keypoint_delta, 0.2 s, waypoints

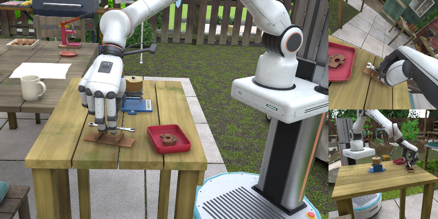R -128 428 840, 0 100 0, -17 0 -98, 7, tips 22 52 176, 34 80 178, 9 80 178, -15 60 79, -31 60 72. Base. Camera 477, 2 40 91, 100 -6 0

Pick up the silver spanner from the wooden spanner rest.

R502467525512500491514500505t501509498i499496499m500496498r500501500l501499500 B500500500
